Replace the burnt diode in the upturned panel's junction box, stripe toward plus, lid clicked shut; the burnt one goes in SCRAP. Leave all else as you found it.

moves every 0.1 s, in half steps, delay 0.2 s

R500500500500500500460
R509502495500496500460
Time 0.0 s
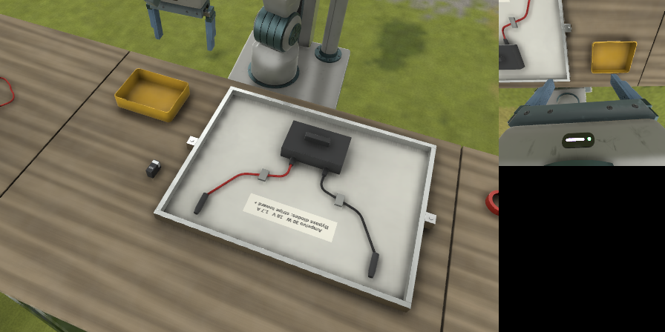C554 R468646438500600500405499530110e523589507

R522508491500488500460
R540514482500476500500
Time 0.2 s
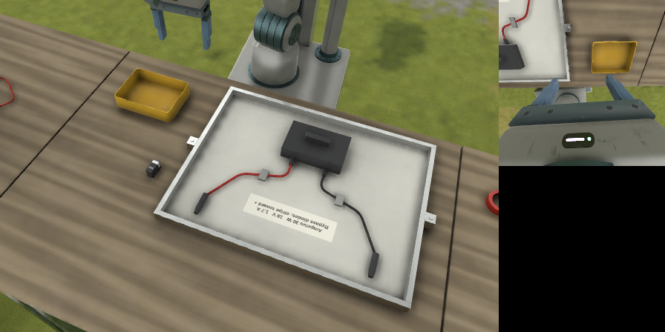C554 R469646437500600500404500530070e523589507

R553520477500468500500
R564524471500464500500
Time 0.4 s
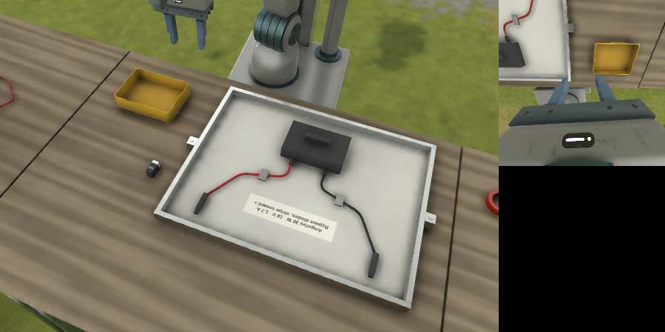C554 R473647436499600500403499522052e524589508

R568524471500462500500
R568524469500462500500
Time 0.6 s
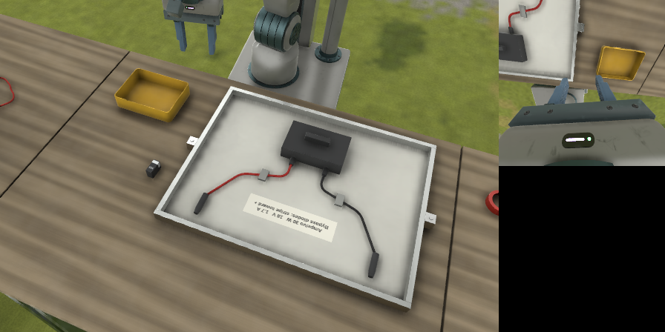C554 R479650433499600500400499510052e525589509

R566524470499462498500
R566524470499462498500
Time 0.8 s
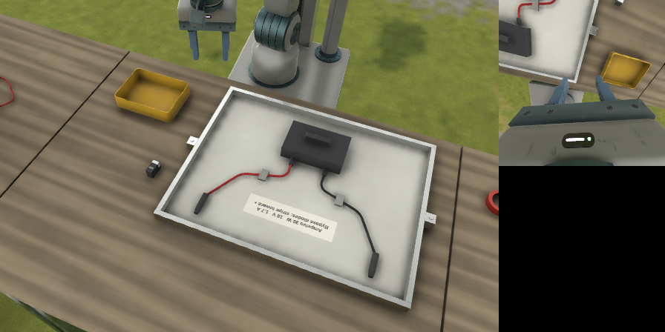C554 R486652430499600500400499496052e525589509

R568526471500462500500
R568524469500460500500
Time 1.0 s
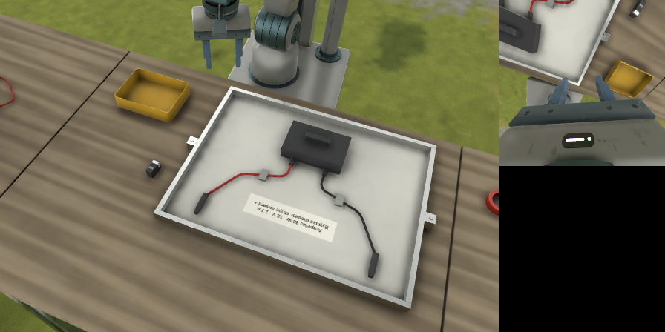C554 R493655427500600500402500483052e525589509

R566524470500460500500
R566524470499462498500
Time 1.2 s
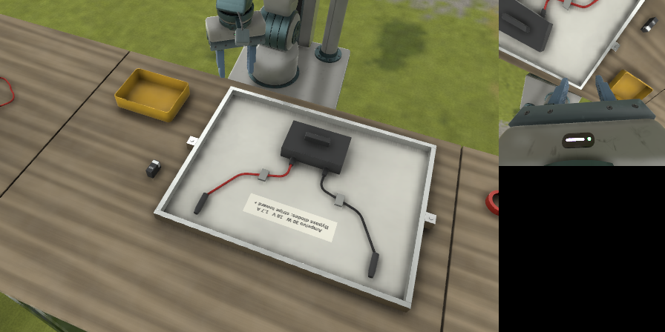C554 R502658423499600500406500465052e525589508

R568526471499462498500
R568524469500462500500
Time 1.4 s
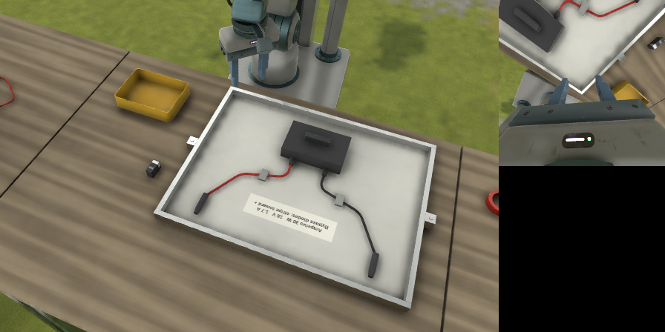C554 R507660421500600500410500456052e525589507

R566524470500462500500
R568524469500462500500
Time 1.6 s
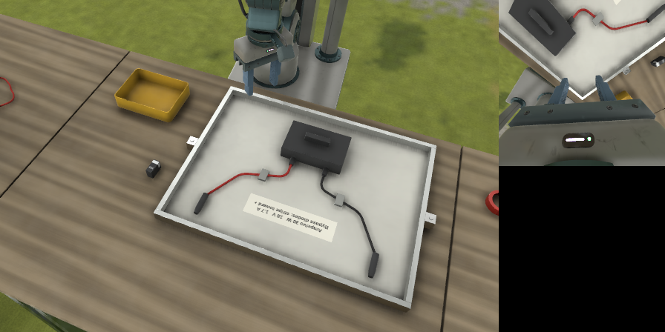C554 R514663418500600500417500444052e525589504

R566524470499462498500
R568524469499462498500
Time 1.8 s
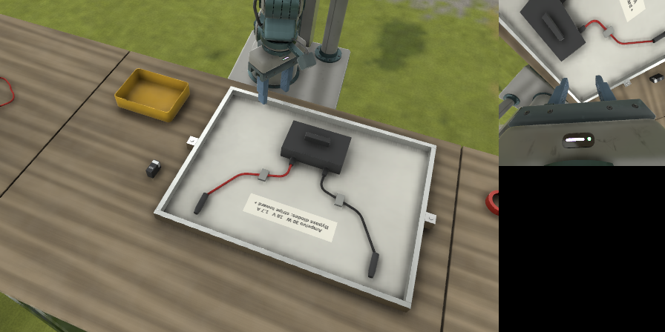C554 R521665415500600500426500433052e525590501

R566524470500462500500
R566524470500462500500
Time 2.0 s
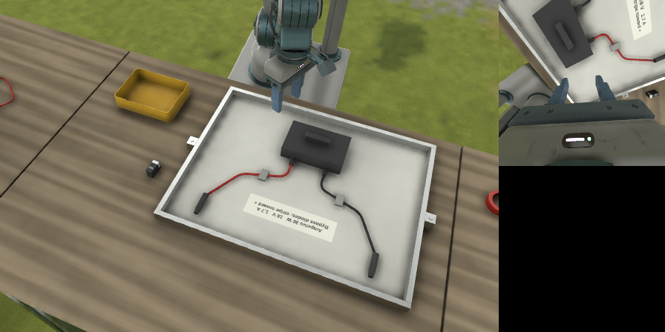C554 R530668411500600500438500422052e524590498

R566524470500462500500
R557520475499468498500
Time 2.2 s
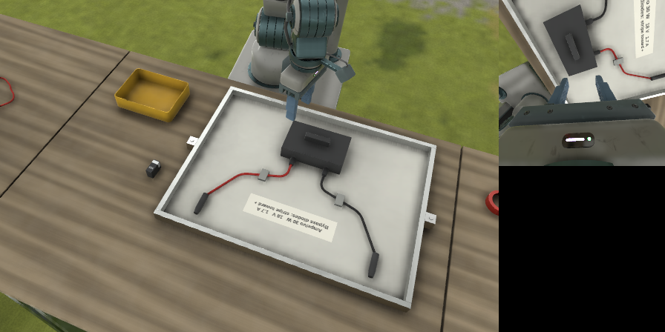C554 R535670409500600500446500416052e524590494

R542516481499476498500
R524510490500486500500
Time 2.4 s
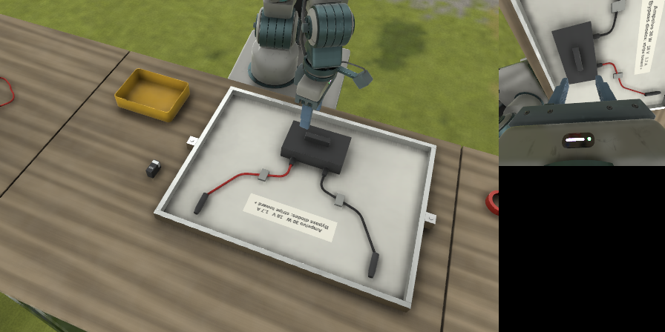C554 R541672406500600500457500410052e525591490

R511504494500494500500
hold
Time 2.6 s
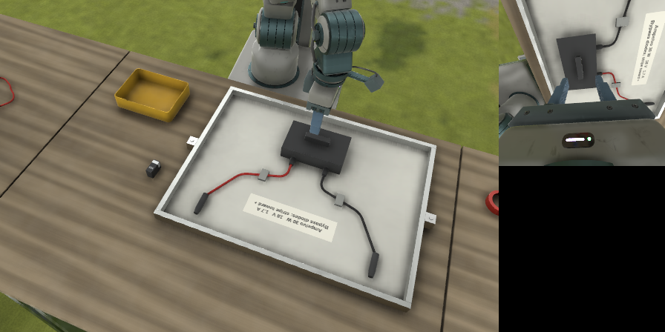C554 R544674405500600500463500407052e525591488

hold
hold
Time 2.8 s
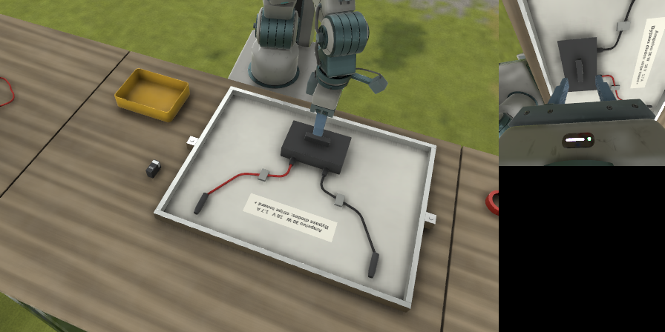C554 R544674404500600500463500407052e525591487

hold
R500514504
R501530506
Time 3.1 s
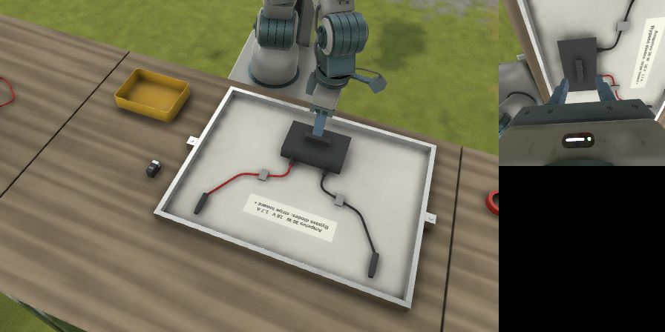C554 R544674404500600500463500407052e525591487

R504544507
R503550505
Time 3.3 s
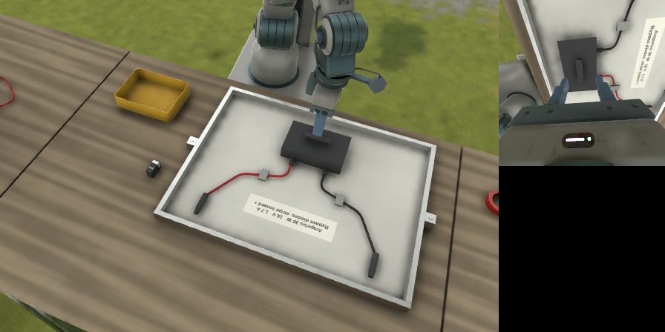C554 R544676405500600500463500407052e525592487

R503550505
R501544502
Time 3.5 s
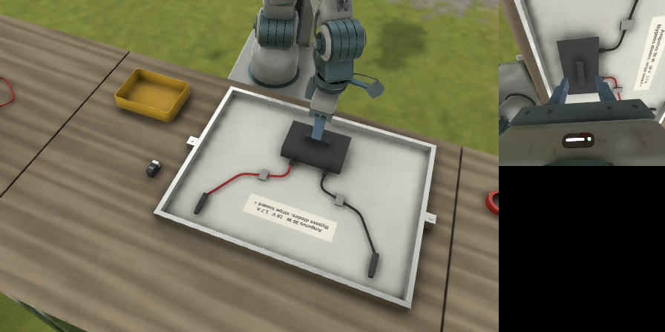C554 R545680405500600500463500407052e525592486

R500536500
R498530501
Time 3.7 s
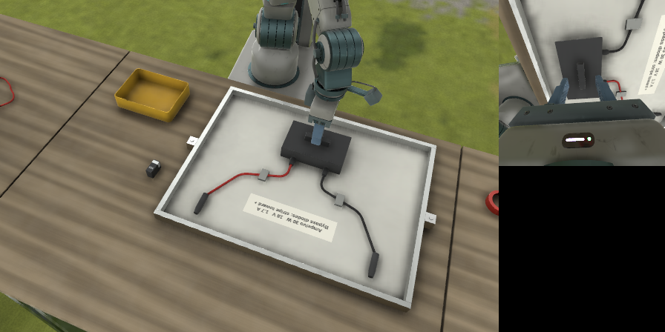C554 R545685406500600500463500407052e525592484

R498518501
R500506500
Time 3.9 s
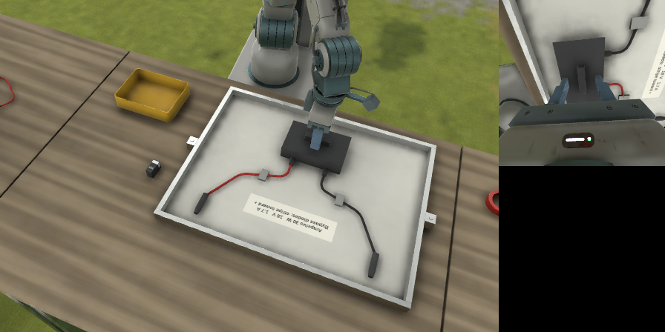C554 R545689406500600500463500407052e525593483

hold
R500498500500500500460
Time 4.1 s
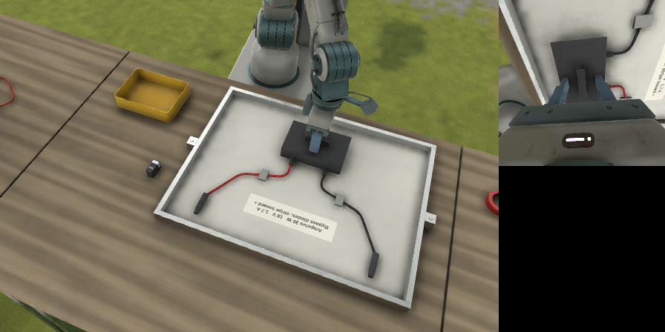C554 R545691406500600500463500407052e525593482

R500500500500500500460
R500500500500500500460
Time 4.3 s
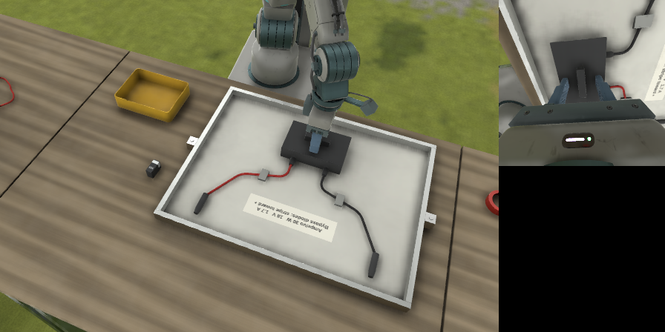C554 R545691406500600500463500407052e525593482

R500500500500500500481
hold
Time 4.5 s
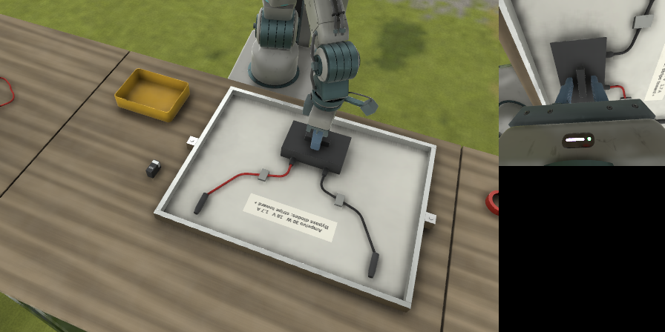C554 R545690406500600500463500407013e525593482

hold
hold
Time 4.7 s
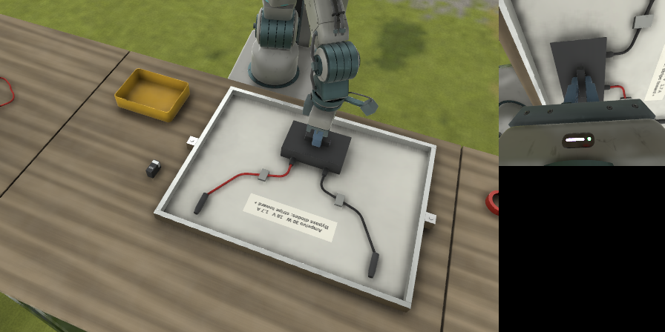C554 R545690406500600500463500407013e525593482

hold
R500490500
R500480500
R500464500
R502448499
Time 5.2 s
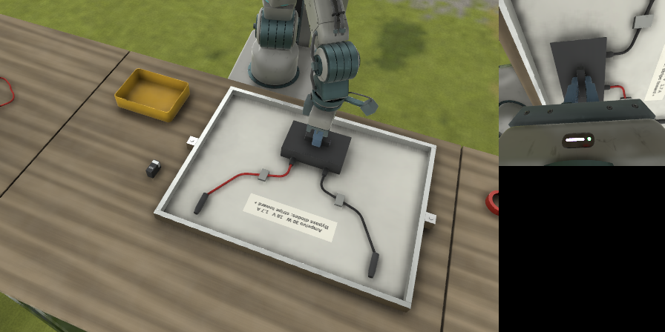C554 R545690406500600500463500407013e525593483

R514446493
R532440488
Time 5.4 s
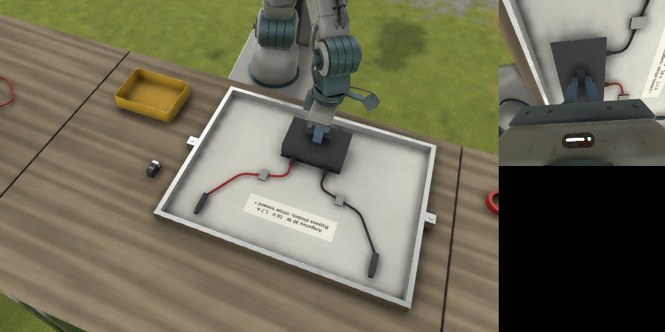C554 R545685406500600500463500407013e525592485

R560456478
R585480465
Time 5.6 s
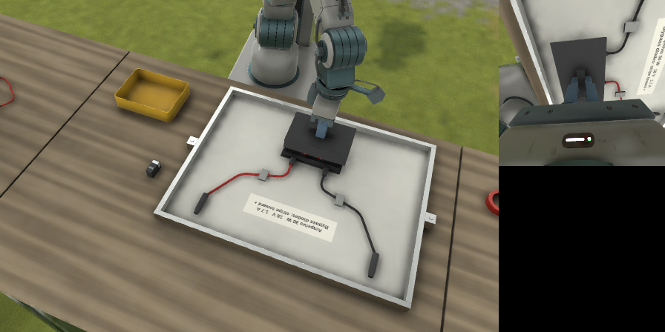C554 R548678405500600500463500407013e525592485

R601498456
R604500457
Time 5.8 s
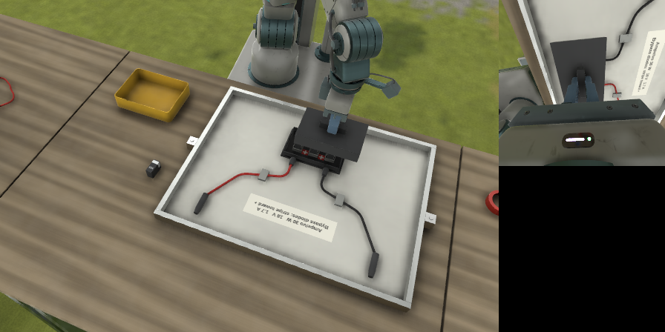C554 R556676401500600500463500407013e526593481

R605504459
R599512460
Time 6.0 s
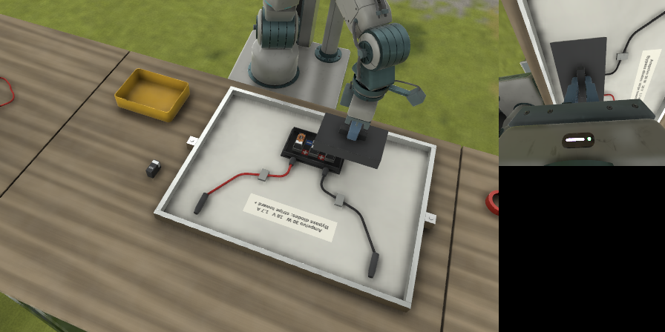C554 R567676397500600501463500407013e529596474

R575538470
R545562483
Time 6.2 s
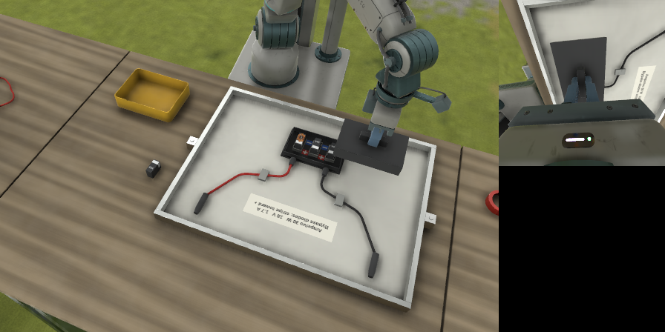C554 R577677393500600501463500407013e533599466

R519564493
R504548498
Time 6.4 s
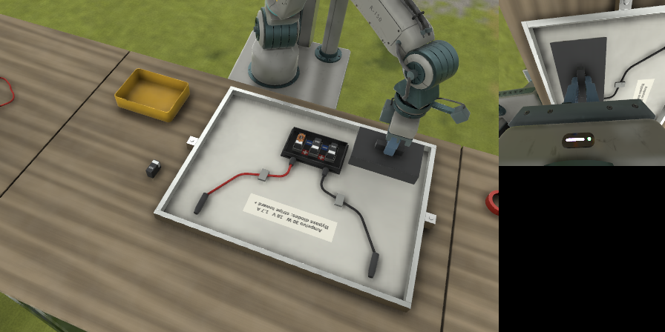C554 R583683391500600500463500407013e535602462

R498534501
R498526501
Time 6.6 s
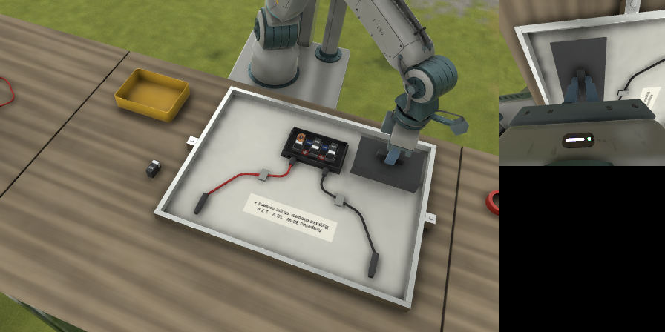C554 R583689391500600500463500407013e536603460

R500514500
hold
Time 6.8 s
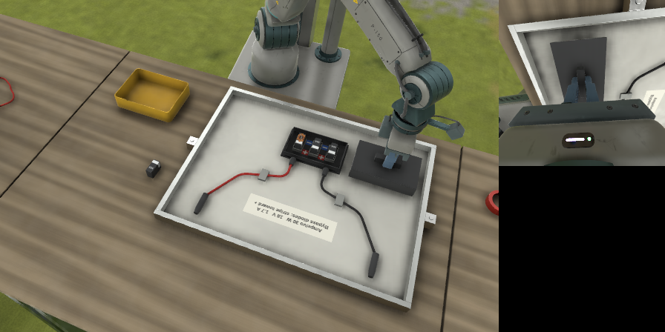C554 R583691391500600500463500407013e536603459

hold
hold
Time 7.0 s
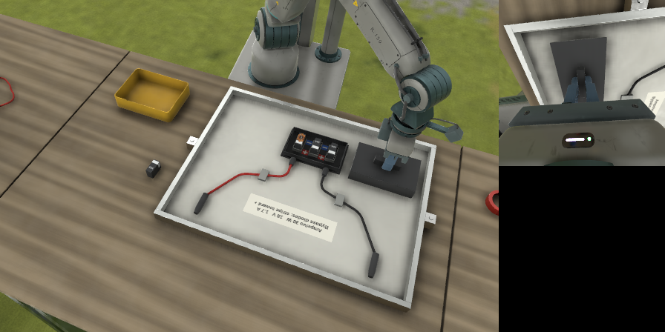C554 R583692391500600500463500407013e536603459

R500500500500500500539
hold
hold
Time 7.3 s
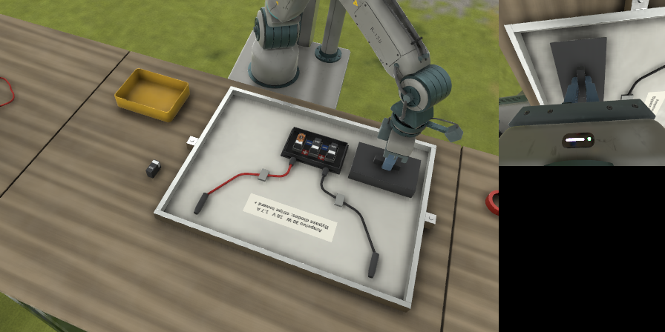C554 R583692391500600500463500407024e536603459

hold
R498498501
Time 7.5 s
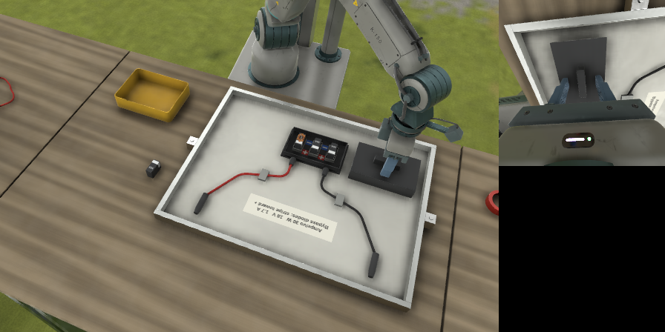C554 R583692391500600500463500407052e536603459

R498486501
R496470502
R478458509
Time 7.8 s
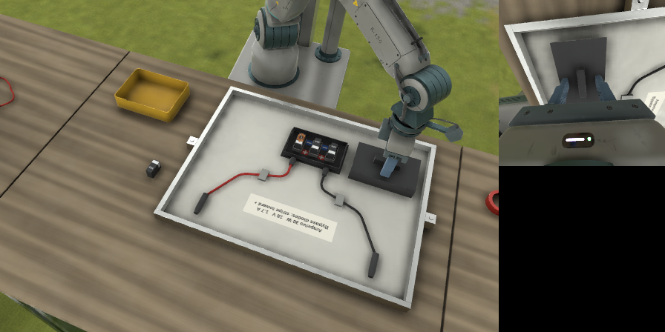C554 R583692391500600500463500407052e536603459

R453458518
R425472530
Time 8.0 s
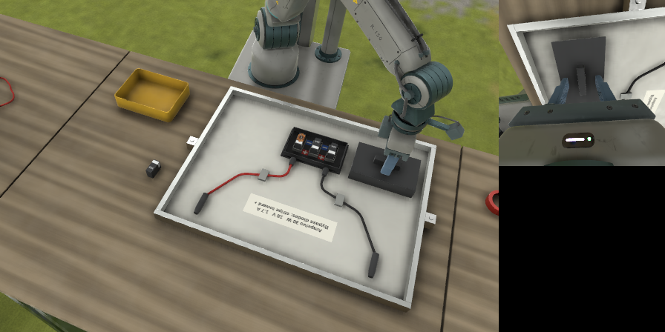C554 R583688391500600500463500407052e535602461

R411492537
R403504539
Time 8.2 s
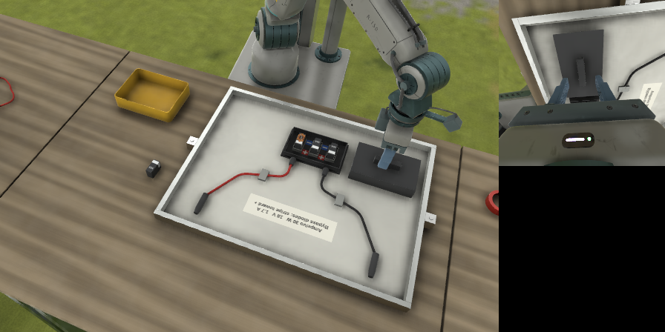C554 R575684394500600500463500407052e532599467

R401506540
R401506540
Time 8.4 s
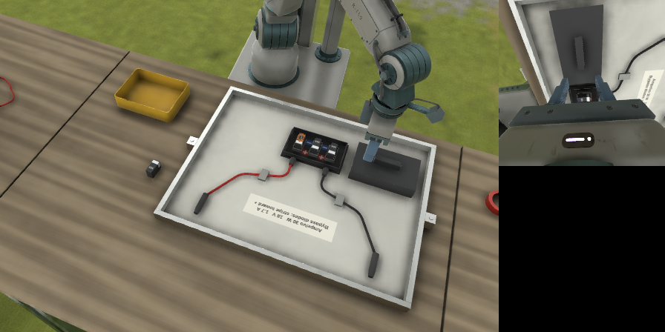C554 R567684397500600500463500407052e528596473

R401504540
R409504538
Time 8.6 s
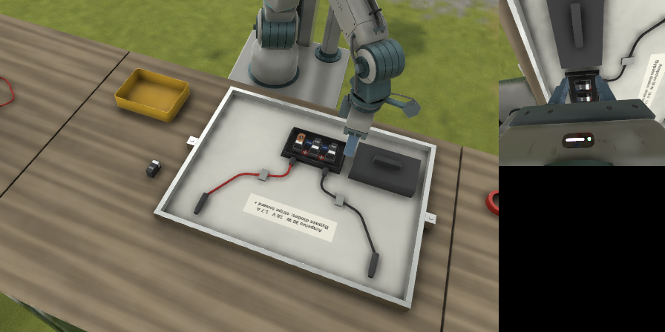C554 R555685402500600500463500407052e526594479

R420504532
R439504525
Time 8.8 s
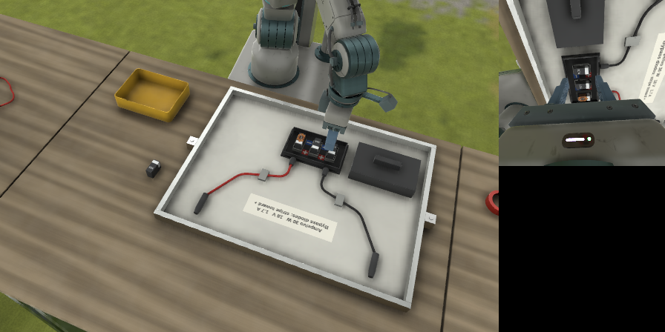C554 R547685405500600500463500407052e524592485

R459502517
R480502508
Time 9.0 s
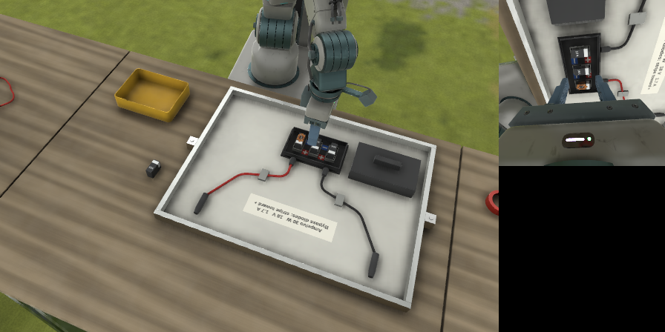C554 R539685408500600500463500407052e524591488

hold
hold
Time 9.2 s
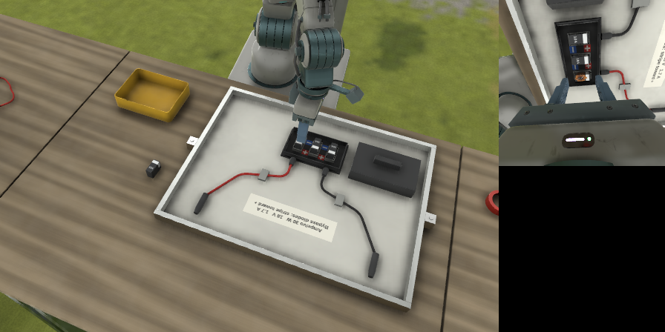C554 R536686410500600500463500407052e524591489

hold
R500512500
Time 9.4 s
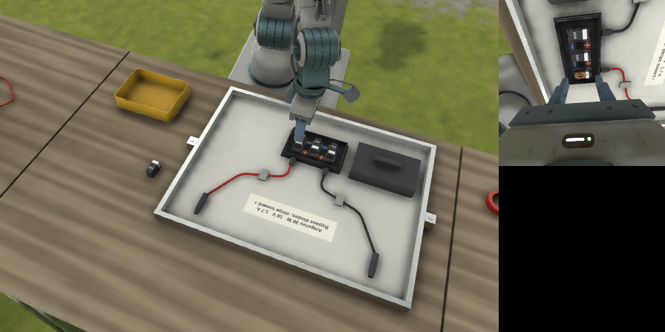C554 R536686410500600500463500407052e524591489

R500524500
R500534500
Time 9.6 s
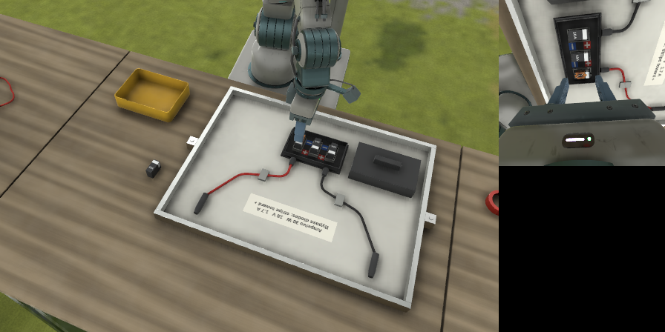C554 R536686410500600500463500407052e524591489

R500536500
R500534500
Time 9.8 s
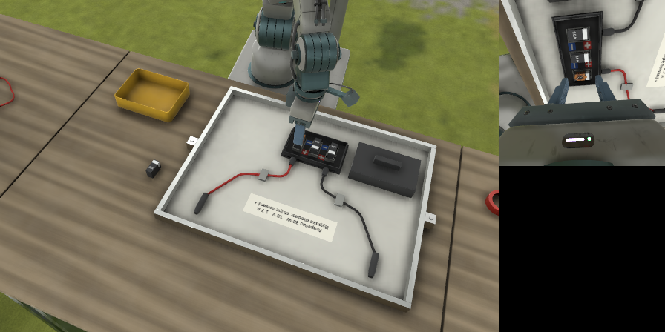C554 R536690410500600500463500407052e523591488

R500528500
R500516500
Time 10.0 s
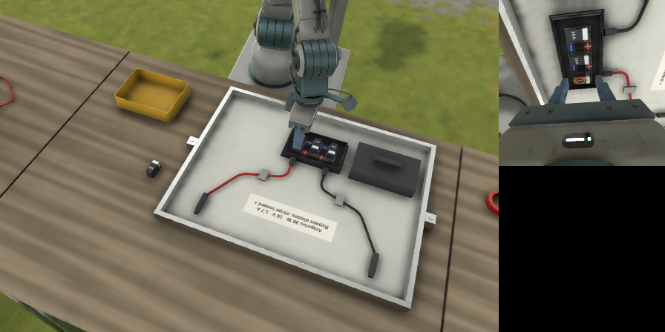C554 R536694410500600500463500407052e523592486

hold
hold
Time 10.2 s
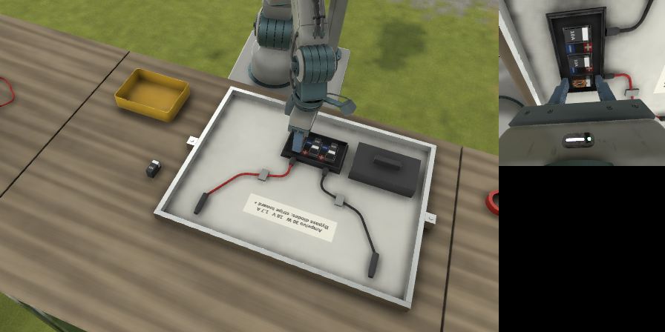C554 R536696410500600500463500407052e523592485

R501500502500500500460
R500500500500500500460
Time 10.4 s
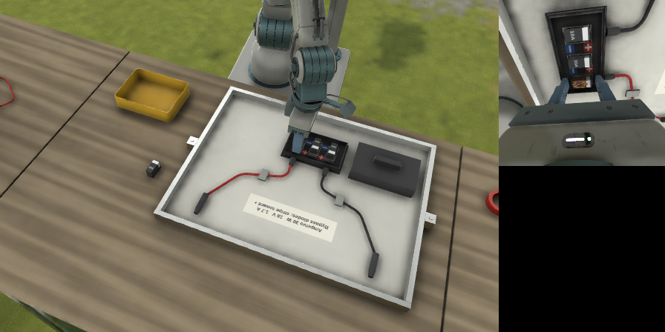C554 R536696410500600500463500407052e523592485

R500500500500500500460
R501500502500500500490
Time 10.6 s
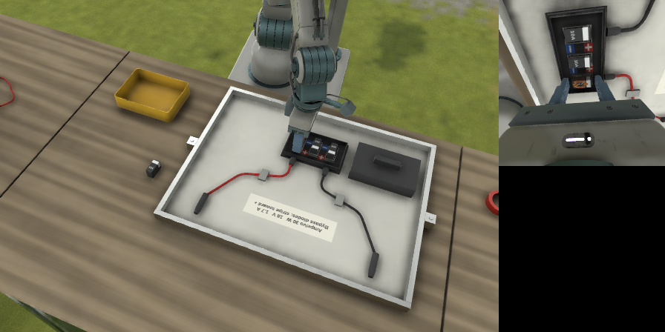C554 R536696409500600500463500407035e523592485

R501500502500500500490
R501500502500500500490
hold
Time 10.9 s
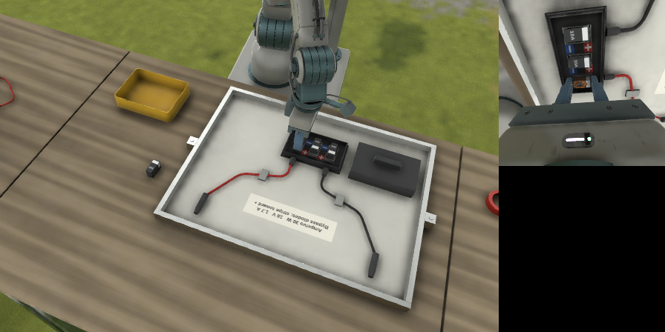C554 R536696409500600500463500407035e523592485

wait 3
R500488500
R500476500
R500462500
R498448501
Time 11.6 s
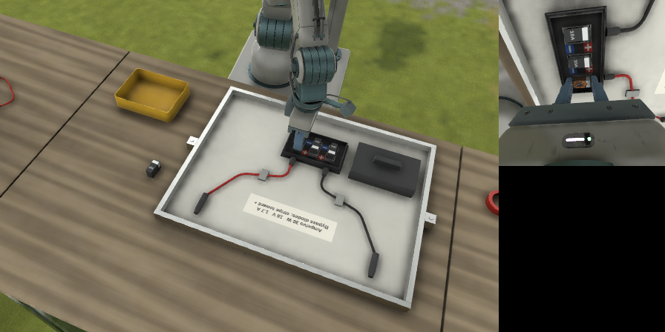C554 R536696409500600500463500407035e523592485

R492438502
R480424508
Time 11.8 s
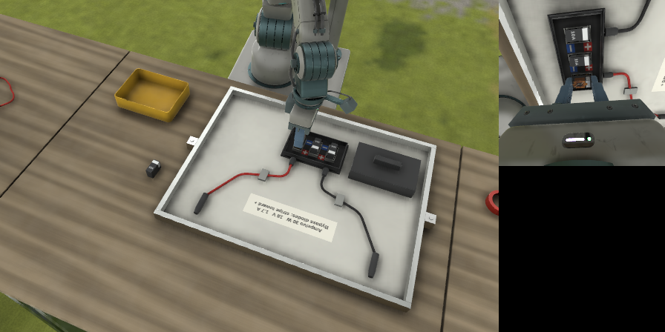C554 R536691410500600500463500407035e523591488

R449434524
R416462537500502500500
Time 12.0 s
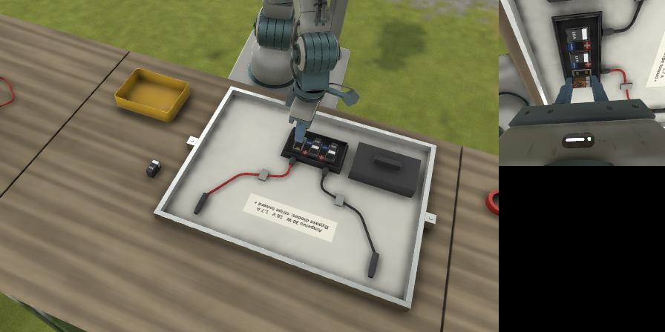C554 R535684410500600500463500407035e524591492

R394488548
R391498550500502500500
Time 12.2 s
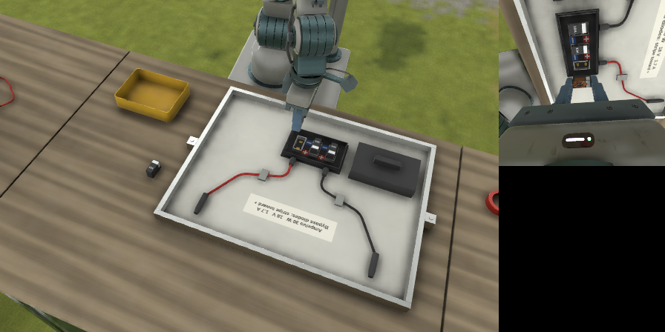C554 R529678413500600500463500407035e524590498

R392504549
R392504549501502502500
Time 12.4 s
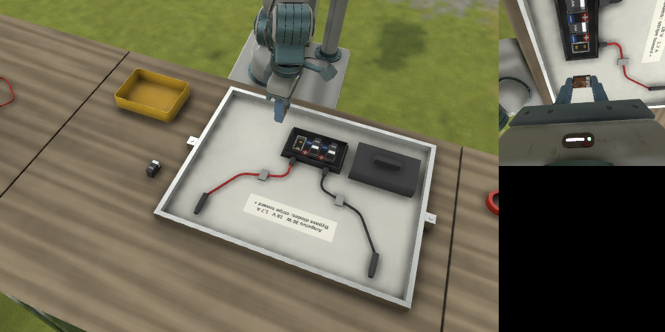C554 R517677418500600500462500407035e524589502

R391504550
R391502550500502500500
